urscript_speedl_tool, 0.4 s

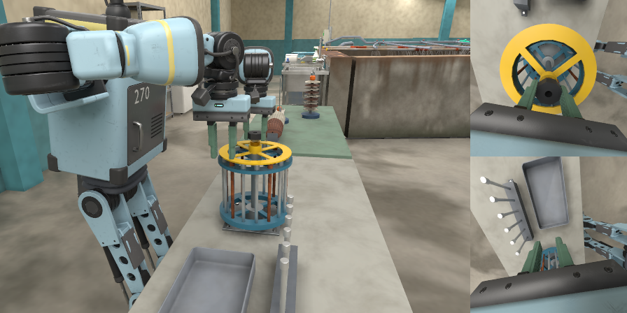R -29 230 663, 0 100 0, -98 0 19, 28. L 57 281 960, -1 100 0, -95 -1 32, 42. Base. Camera 571, 0 34 94, 100 1 0

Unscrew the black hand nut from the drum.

speedl(in_tool([0.000, 0.000, 0.000, 0.00, 0.00, 0.00]), a=5) # right
rq_move(190) # right
speedl(in_tool([0.000, 0.000, 0.000, 0.00, 0.00, 0.00]), a=5) # left
rq_move(123) # left
set_base([0.000, 0.000, 0.000])
